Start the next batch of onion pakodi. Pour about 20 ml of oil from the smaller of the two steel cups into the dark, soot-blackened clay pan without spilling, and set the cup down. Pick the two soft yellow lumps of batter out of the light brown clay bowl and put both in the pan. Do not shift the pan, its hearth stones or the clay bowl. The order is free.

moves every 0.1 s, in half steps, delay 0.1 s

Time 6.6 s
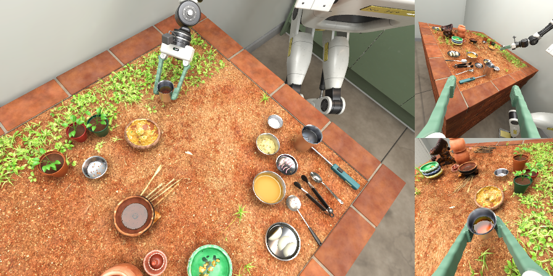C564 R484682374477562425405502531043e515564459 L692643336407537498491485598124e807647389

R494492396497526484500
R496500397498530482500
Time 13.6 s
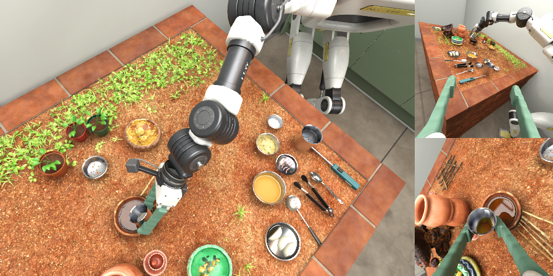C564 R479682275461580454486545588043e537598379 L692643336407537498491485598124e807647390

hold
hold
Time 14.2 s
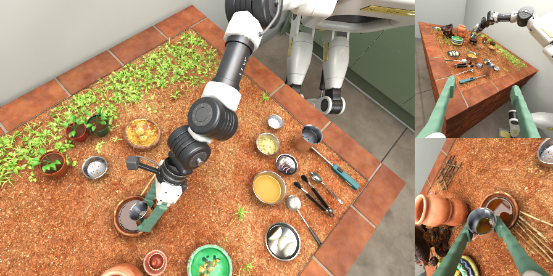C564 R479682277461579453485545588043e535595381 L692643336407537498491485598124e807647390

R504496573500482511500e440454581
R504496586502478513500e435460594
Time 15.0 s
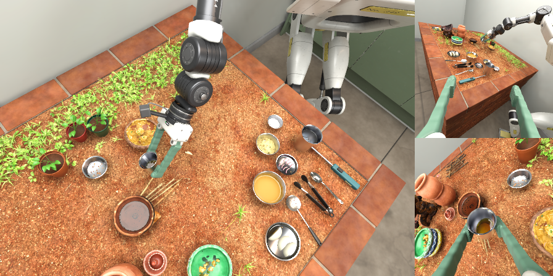C564 R480680313462571441446535577043e512581421 L692643336407537498492485598124e807647389

R503498569503476516500e484488575
R505498570503476516500e491484573
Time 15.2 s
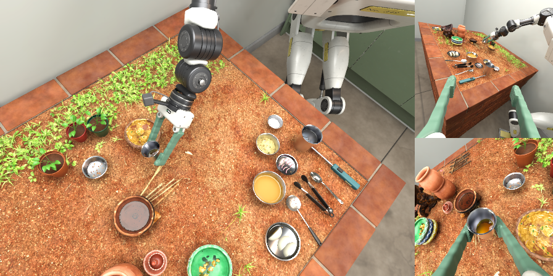C564 R481680321464569438437531571043e509581431 L692643336407537498492485598124e807647389

R503496571503476516500e499478570
R503496577503474516500e507468566
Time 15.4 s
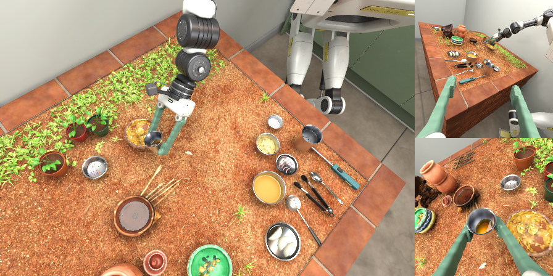C564 R482680329465568435429526565043e507579439 L692643336407537498492485598124e807647389

R503494582502472518500e514462562
R504496591502470520500e519462560
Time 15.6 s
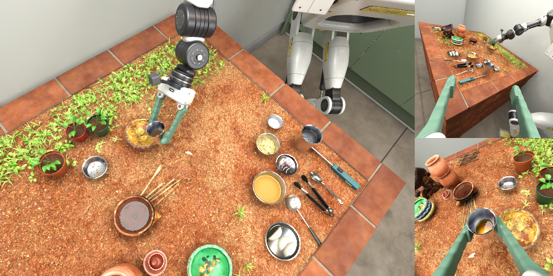C564 R482679337468566432421520558043e508576446 L692643336407537498492485598124e807647389

R504498597502470518500
R504498599502472518500
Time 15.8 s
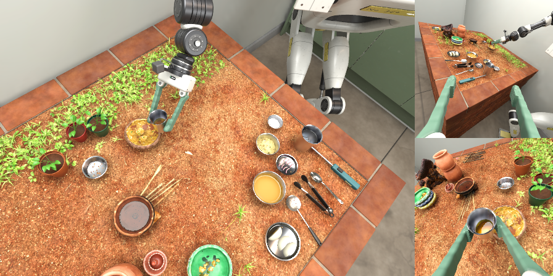C564 R483679347471564429414514548043e510571453 L692643336407537498492485598124e807647389

R503500601502474518500
R504514599502480513500
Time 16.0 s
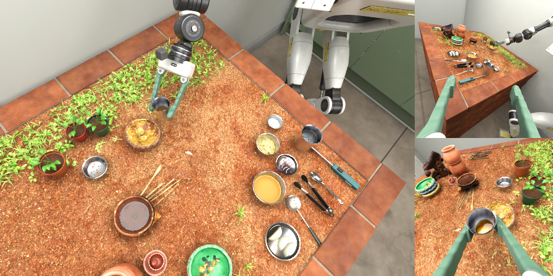C564 R483678358474563427408507539043e513568460 L692643336407537498492485598124e807647389

R504532592501486509500
R503554571501492504500
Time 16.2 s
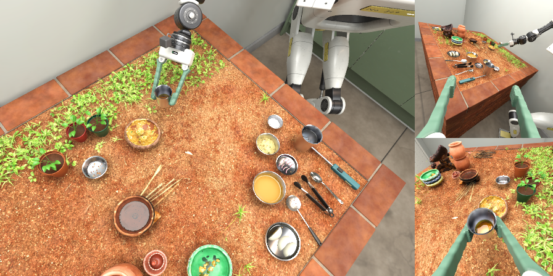C564 R484679369477562425405502531043e514566465 L692643336407537498492485598124e807647389

R500570542
R499568521
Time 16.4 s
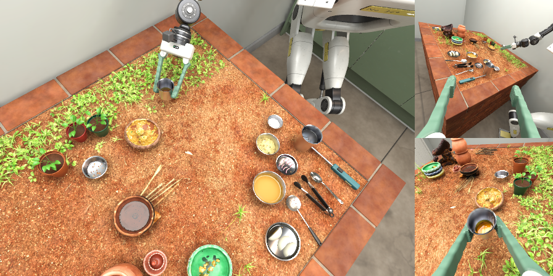C564 R484684378478561424404500528043e513569468 L692643336407537498491485598124e807647389

R499554508
R499536502
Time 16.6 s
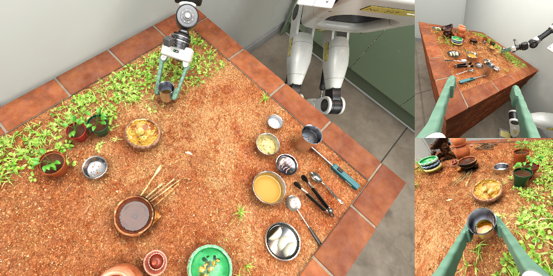C564 R484692380478561424404500528043e509575468 L692643336407537498491485598124e807647389

R500524500
R500512500
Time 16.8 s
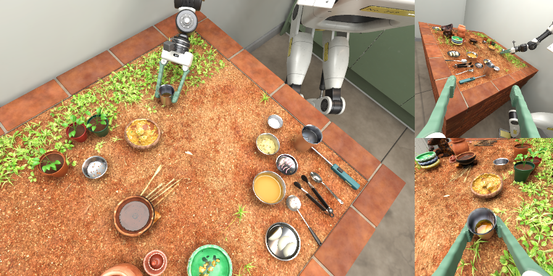C564 R484697380478562424404500528043e507579467 L692643336407537498491485598124e807647389

hold
hold
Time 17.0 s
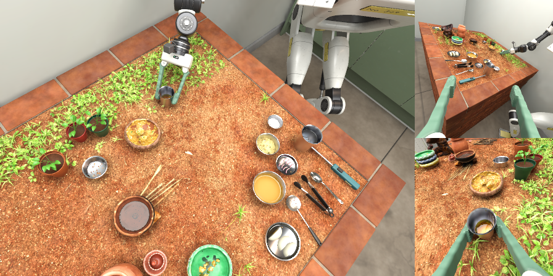C564 R484698380478562424404500528043e506580466 L692643336407537498491485598124e807647389

hold
hold
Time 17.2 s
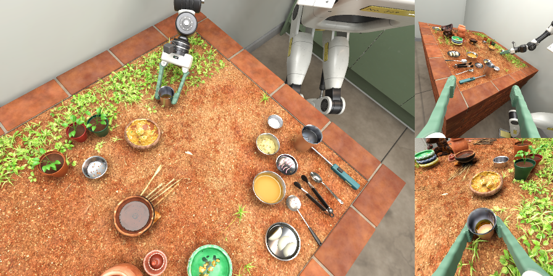C564 R484698380478562424404500528043e507580466 L692643336407537498491485598124e807647389

hold
R503500499
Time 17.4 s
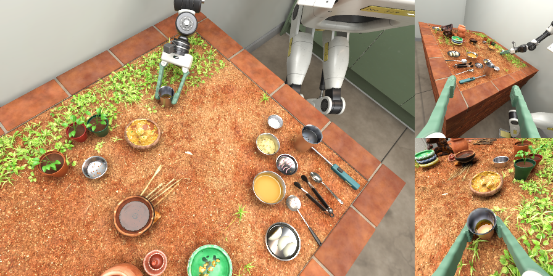C564 R484698380478562424404500528043e507580466 L692643336407537498491485598124e807647389

hold
hold
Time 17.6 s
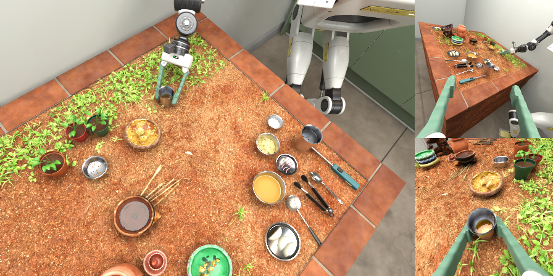C564 R484698380478562424404500528043e507580466 L692643336407537498491485598124e807647389

R500502500
R498504499500500500531
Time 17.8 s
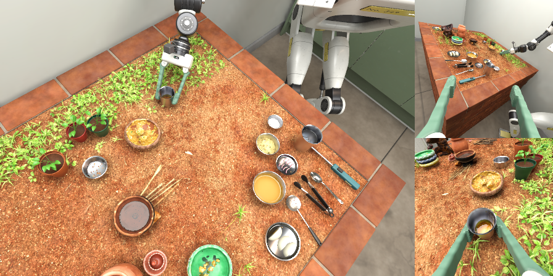C564 R485698380478562424404500528043e507580466 L692643336407537498491485598124e807647389

hold
R500504500
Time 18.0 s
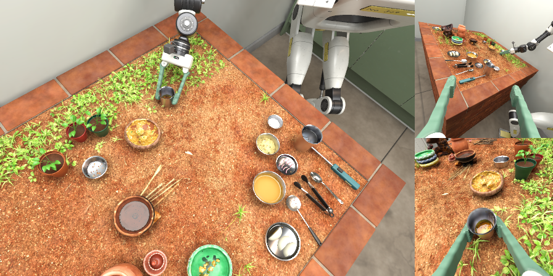C564 R484698380478562424404500528043e506580466 L692643336407537498491485598124e807647389

hold
hold
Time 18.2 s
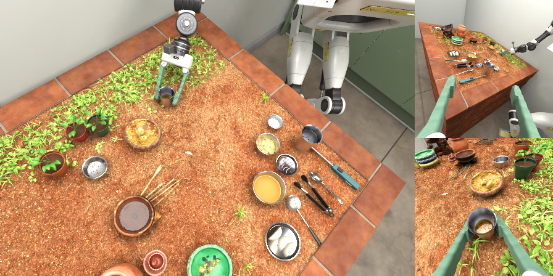C564 R484699380478562424404500528053e506580466 L692643336407537498491485598124e807647389

hold
R500498500
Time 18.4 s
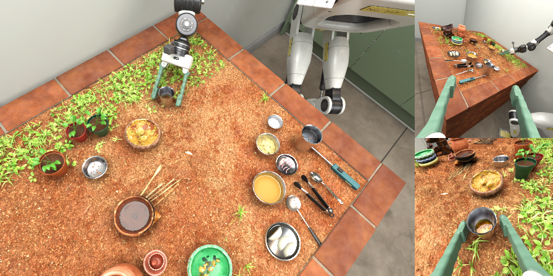C564 R484699380478562424404500528074e506581466 L692643336407537498491485598124e807647389

R502492507
R504480514
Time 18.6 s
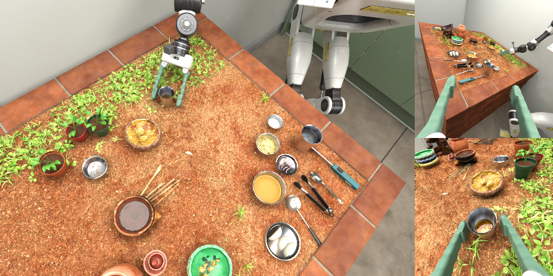C564 R484699380478562424404500528074e506580466 L692643336407537498491485598124e807647389

R507458522
R506440525502498501500
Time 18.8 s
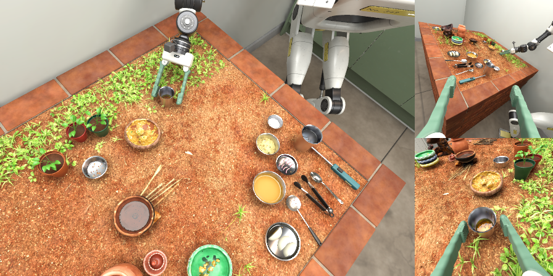C564 R485697382478562424404500528074e507578467 L692643336407537498491485598124e807647389

R499426510503488503500
R491422484507478505497
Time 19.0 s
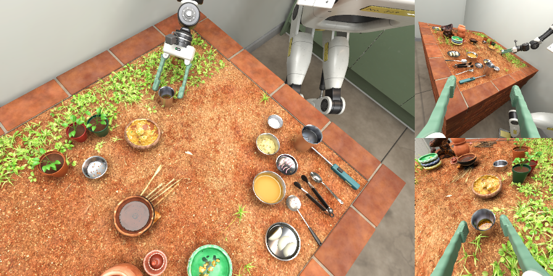C564 R486690384478562425404499528074e511572469 L692643336407537498491485598124e807647389

R475452455511472506500
R464486432512468508491
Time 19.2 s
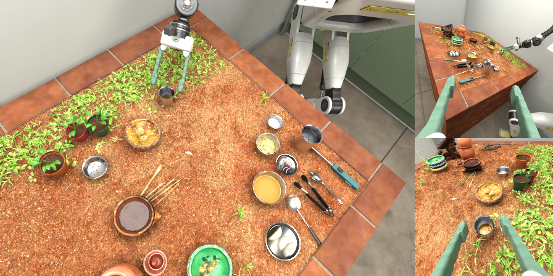C564 R485681383483563424402497520074e516564469 L692643336407537498491485598124e807647389

R461504425512468508500
R462508427512468508494
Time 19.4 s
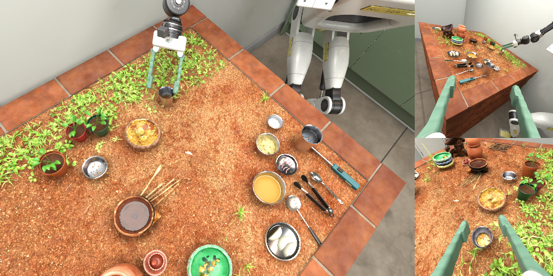C564 R481679376490566426400493507065e516564464 L692643336407537498491485598124e807647389

R464508428512468508500
R464508428510468508494
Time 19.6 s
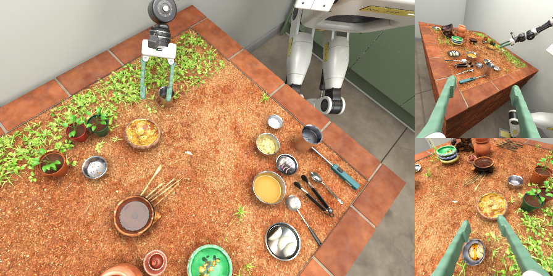C564 R477680368498570428401490494060e513567458 L692643336407537498491485598124e807647389

R463508430508472507500
R465508437508478507500
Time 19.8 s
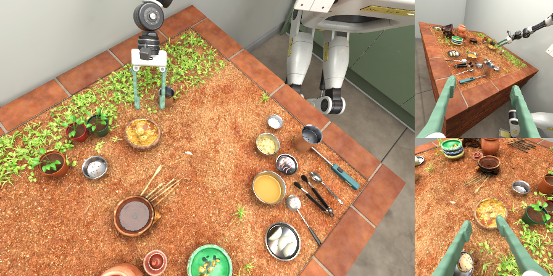C564 R473681359505573432403488481054e510572452 L692643336407537497491485598124e807647389

R475504455505486504500
R486502474501494503500
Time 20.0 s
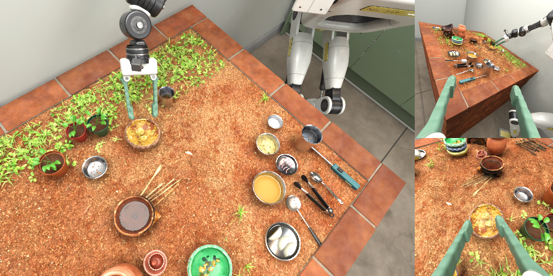C564 R469682352509575435405487472054e508577446 L692643336407537497491485598124e807647389

R494500487
R499500496499500502500
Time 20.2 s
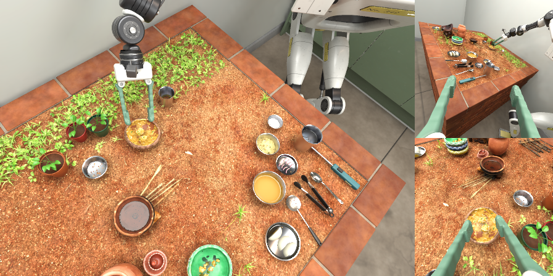C564 R467683349511576436406487469054e507579444 L692643336407537498491485598124e807647389

R500500500
hold
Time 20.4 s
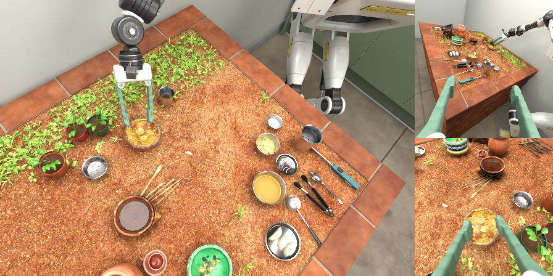C564 R467683349510576436406486468054e507579443 L692643336407537498491485598124e807647389

R500500500500500500492
R501510498500498500500
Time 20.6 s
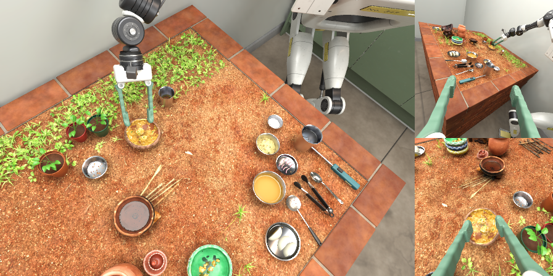C564 R467683349510576436406486469054e507579443 L692643336407537498491485598124e807647389

R502524494500496500481
R502544488500490500500
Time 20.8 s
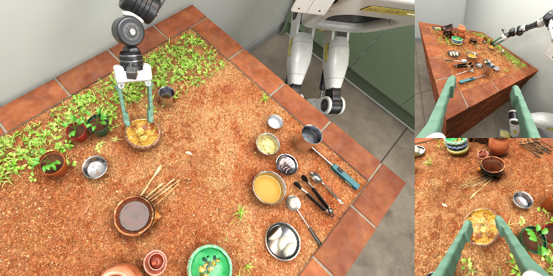C564 R467683348511576436406486468048e506580443 L692643336407537498491485598124e807647389

R503558486500486500495
R501556490500490500500
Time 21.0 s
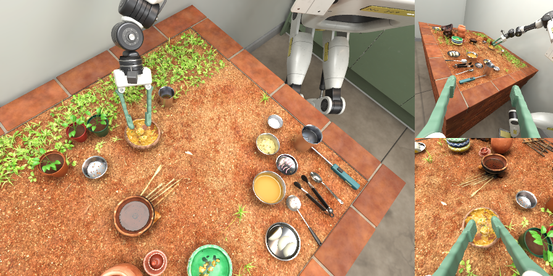C564 R467688347513576436408486465035e505584441 L692643336407537498491485598124e807647389

R498542493500496500496
R499526497
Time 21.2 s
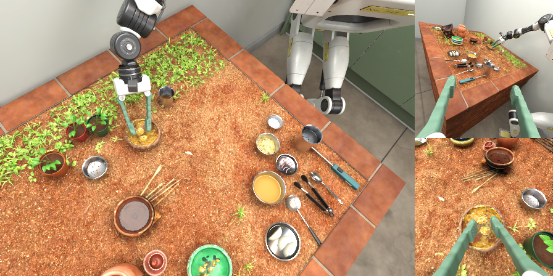C564 R467695346516576437409486461031e503590439 L692643336407537498491485598124e807647389

R500516500
R497508501
